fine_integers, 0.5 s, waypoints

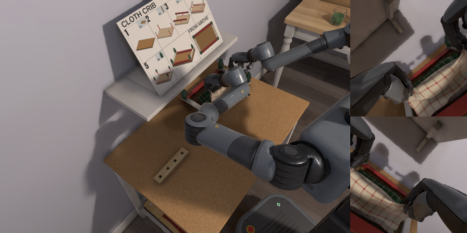R 672 -188 127, 14 2 -99, 98 16 14, 0, tips 17 40 122, 24 56 124, 6 54 123, -14 42 57. L 640 -8 128, 14 4 -99, -98 -16 -14, 0, tips 17 -43 122, 24 -53 124, 6 -54 124, -14 -42 57. Base. Camera -42 614 1058, 55 -32 -77, -59 -80 -9
67191,-18792,12712,19656,23213,1615,0,1716,4039,12166,2428,5569,12426,560,5406,12297,-1352,4248,5687,63959,-788,12756,-23043,19509,-1145,0,1717,-4280,12162,2402,-5282,12358,560,-5362,12373,-1352,-4244,5660,0,0,0

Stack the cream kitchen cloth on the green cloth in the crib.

68902,-18519,11161,19658,23210,1623,7,1847,4799,11885,2432,5016,12233,560,5191,12188,-1343,4254,5703,65645,-497,11231,-23036,19507,-1156,0,1840,-4916,11916,2407,-4837,12186,560,-5066,12212,-1328,-4166,5704,1,0,-4
